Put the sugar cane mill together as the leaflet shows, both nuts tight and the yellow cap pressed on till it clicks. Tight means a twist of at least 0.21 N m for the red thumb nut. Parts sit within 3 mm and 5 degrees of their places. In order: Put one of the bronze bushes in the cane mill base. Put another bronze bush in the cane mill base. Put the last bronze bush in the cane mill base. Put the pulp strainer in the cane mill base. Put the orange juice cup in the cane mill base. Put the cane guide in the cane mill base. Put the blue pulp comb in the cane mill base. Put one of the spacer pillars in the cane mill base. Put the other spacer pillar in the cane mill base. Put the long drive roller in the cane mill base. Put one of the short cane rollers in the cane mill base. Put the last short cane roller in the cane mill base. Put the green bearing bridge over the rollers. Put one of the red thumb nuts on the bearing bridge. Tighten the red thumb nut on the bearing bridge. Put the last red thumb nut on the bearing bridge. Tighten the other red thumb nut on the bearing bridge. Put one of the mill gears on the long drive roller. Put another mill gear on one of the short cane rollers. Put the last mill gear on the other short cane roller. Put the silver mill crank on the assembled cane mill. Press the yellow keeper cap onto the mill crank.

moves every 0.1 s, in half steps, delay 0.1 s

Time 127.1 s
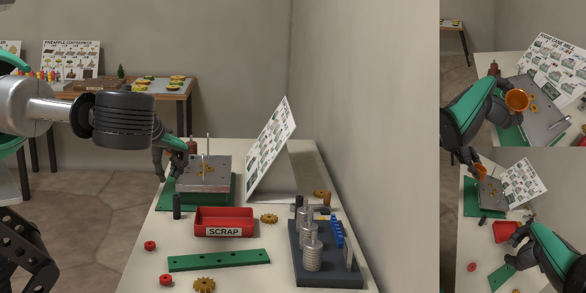C519 R465620541500600500567500575022t515528625i523565625m506565625r490540566l479539559e459553438 L459629631570570486480500402048t515486625i524423625m506424625r490458556l478458551e337587628

L492510602500484500500e502494504
L493526587501486498500e507502501
L494548565500490500500
L497568542500492500500
L498590522
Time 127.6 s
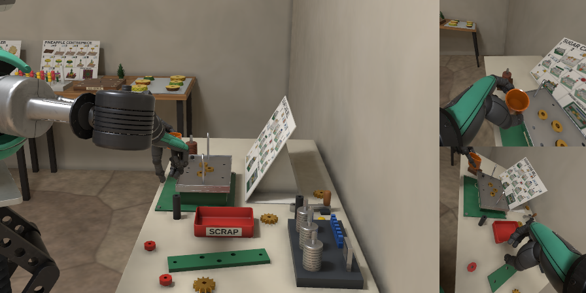C519 R465620541500600500567500574022t515528625i523565625m506565625r490540566l479539559e459553438 L457634655571570494491500400048t515486625i524423625m506424625r490458556l478458551e338586629

L499604507
L499600502
L500586497e524534473
L500560497
L500536497
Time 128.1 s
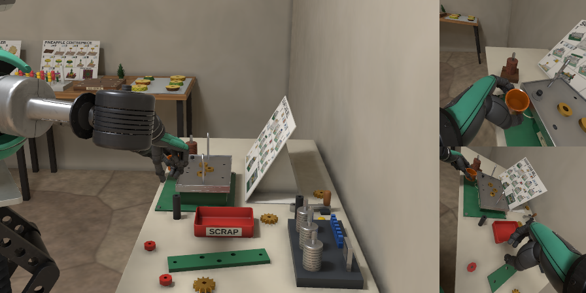C519 R465620541500600500567500574022t515528625i523565625m506565625r490540566l479539559e459553438 L457657658571570495493499400048t515486625i524423625m506424625r490458556l478458551e343595622

L498518499
hold
hold
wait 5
L497504503502500501500
L493510505
